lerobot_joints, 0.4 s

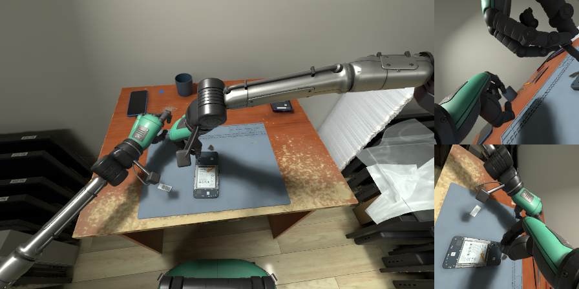R joints 104 21 -108 108 68 -52 24, 437 66 847, 11 -23 -97, 38 91 -17, 0, tips 15 36 125, 21 47 122, 4 52 123, -9 33 67, -19 34 62. L joints 4 39 -20 109 -20 -3 45, 555 162 822, 74 -24 -63, -53 37 -76, 11, tips 17 -29 106, 18 -65 108, 7 -44 74, -10 -40 66, -21 -39 60. Torso joints 217. Base. Head 0 44. Camera 148 0 1259, 60 0 -80, 0 -100 0
{"right_j1.pos": 104.2, "right_j2.pos": 21.4, "right_j3.pos": -107.7, "right_j4.pos": 107.9, "right_j5.pos": 68.2, "right_j6.pos": -51.7, "right_j7.pos": 24.2, "right_grip.pos": 0, "right_thumb_x.pos": 15.3, "right_thumb_y.pos": 36.1, "right_thumb_z.pos": 124.8, "right_index_x.pos": 21.0, "right_index_y.pos": 47.3, "right_index_z.pos": 122.1, "right_middle_x.pos": 4.2, "right_middle_y.pos": 51.6, "right_middle_z.pos": 122.9, "right_ring_x.pos": -8.7, "right_ring_y.pos": 32.8, "right_ring_z.pos": 67.2, "right_little_x.pos": -19.5, "right_little_y.pos": 33.8, "right_little_z.pos": 62.2, "left_j1.pos": 4.2, "left_j2.pos": 38.6, "left_j3.pos": -19.7, "left_j4.pos": 109.4, "left_j5.pos": -19.6, "left_j6.pos": -3.2, "left_j7.pos": 45.3, "left_grip.pos": 11, "left_thumb_x.pos": 17.4, "left_thumb_y.pos": -28.6, "left_thumb_z.pos": 106.3, "left_index_x.pos": 17.8, "left_index_y.pos": -64.8, "left_index_z.pos": 107.8, "left_middle_x.pos": 6.5, "left_middle_y.pos": -43.6, "left_middle_z.pos": 74.0, "left_ring_x.pos": -9.6, "left_ring_y.pos": -40.0, "left_ring_z.pos": 65.9, "left_little_x.pos": -20.9, "left_little_y.pos": -39.2, "left_little_z.pos": 59.7, "t1.pos": 217.5, "forward.pos": 0.0, "left.pos": 0.0, "turn_left.pos": 0.0, "pan.pos": 0.1, "tilt.pos": 43.9}

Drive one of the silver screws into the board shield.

{"right_j1.pos": 103.9, "right_j2.pos": 21.1, "right_j3.pos": -107.7, "right_j4.pos": 107.9, "right_j5.pos": 66.7, "right_j6.pos": -52.7, "right_j7.pos": 27.6, "right_grip.pos": 0, "right_thumb_x.pos": 14.8, "right_thumb_y.pos": 41.0, "right_thumb_z.pos": 123.5, "right_index_x.pos": 20.8, "right_index_y.pos": 45.9, "right_index_z.pos": 120.9, "right_middle_x.pos": 4.4, "right_middle_y.pos": 50.0, "right_middle_z.pos": 122.5, "right_ring_x.pos": -8.8, "right_ring_y.pos": 32.0, "right_ring_z.pos": 67.8, "right_little_x.pos": -19.0, "right_little_y.pos": 33.4, "right_little_z.pos": 62.5, "left_j1.pos": 4.2, "left_j2.pos": 38.6, "left_j3.pos": -19.7, "left_j4.pos": 109.4, "left_j5.pos": -19.6, "left_j6.pos": -3.2, "left_j7.pos": 45.4, "left_grip.pos": 12, "left_thumb_x.pos": 17.3, "left_thumb_y.pos": -28.0, "left_thumb_z.pos": 106.5, "left_index_x.pos": 18.0, "left_index_y.pos": -64.7, "left_index_z.pos": 107.8, "left_middle_x.pos": 6.5, "left_middle_y.pos": -43.7, "left_middle_z.pos": 74.2, "left_ring_x.pos": -9.6, "left_ring_y.pos": -40.0, "left_ring_z.pos": 65.8, "left_little_x.pos": -20.6, "left_little_y.pos": -39.3, "left_little_z.pos": 59.8, "t1.pos": 217.5, "forward.pos": 0.0, "left.pos": 0.1, "turn_left.pos": 0.0, "pan.pos": 0.2, "tilt.pos": 43.9}
